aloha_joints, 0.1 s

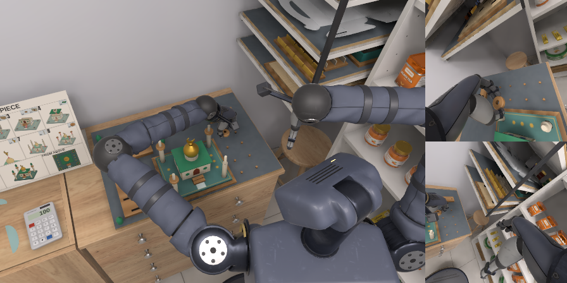R joints 156 11 -94 100 -59 105 -68, 330 0 444, 0 0 -100, 87 -50 0, 96, tips 15 -12 123, 21 106 124, 4 106 125, -13 107 122, -28 104 102. L joints 116 50 -115 108 94 -46 18, 545 161 176, -1 2 -100, -77 64 2, 26, tips 15 -25 124, 23 -66 125, 6 -67 125, -10 -42 56, -22 -42 51. Torso joints 644. Base. Camera -198 250 1077, 61 -4 -79, -3 -100 2
[2.033, 0.879, -2.013, 1.883, 1.638, -0.810, 0.308, 0.27, 0.015, -0.025, 0.124, 0.023, -0.066, 0.125, 0.006, -0.067, 0.125, -0.010, -0.042, 0.056, -0.022, -0.042, 0.051, 2.728, 0.197, -1.636, 1.752, -1.022, 1.830, -1.192, 1.00, 0.015, -0.012, 0.123, 0.021, 0.106, 0.124, 0.004, 0.106, 0.125, -0.013, 0.107, 0.122, -0.028, 0.104, 0.102, 0.644, 0.000, 0.000, 0.000]

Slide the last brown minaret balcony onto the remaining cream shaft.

[2.062, 0.979, -1.983, 2.010, 1.736, -0.845, 0.134, 0.11, 0.016, -0.032, 0.123, 0.023, -0.062, 0.124, 0.006, -0.063, 0.124, -0.010, -0.042, 0.057, -0.021, -0.041, 0.052, 2.727, 0.197, -1.637, 1.753, -1.023, 1.829, -1.191, 1.00, 0.015, -0.012, 0.123, 0.021, 0.106, 0.124, 0.004, 0.106, 0.125, -0.013, 0.107, 0.122, -0.028, 0.104, 0.102, 0.645, 0.000, 0.000, 0.000]
